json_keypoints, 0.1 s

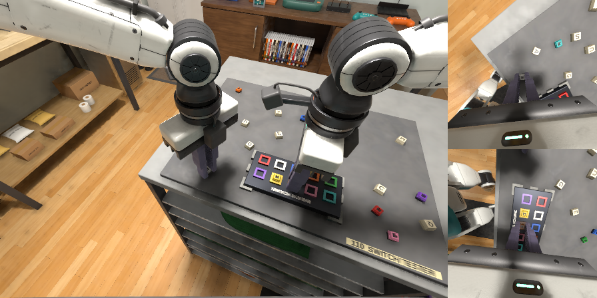R 349 -144 46, 0 1 -100, 93 -37 -1, 14. L 389 37 30, 0 0 -100, 68 -73 0, 15. Base. Head 0 52. Camera 146 0 412, 62 0 -79, 0 -100 0
{"right": {"points": [349.0, -144.6, 166.0, 332.6, -137.4, 46.1, 364.6, -150.2, 45.9]}, "left": {"points": [389.2, 37.4, 150.0, 401.3, 24.7, 30.0, 377.6, 50.0, 30.0]}, "base": [0.0, 0.0, 0.000], "head": [0.000, 0.906]}

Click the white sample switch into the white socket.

{"right": {"points": [349.1, -145.5, 169.0, 337.1, -140.2, 49.1, 360.2, -149.4, 48.9]}, "left": {"points": [389.2, 37.2, 150.9, 399.4, 26.4, 30.9, 379.5, 47.8, 30.8]}, "base": [0.0, -0.1, 0.000]}
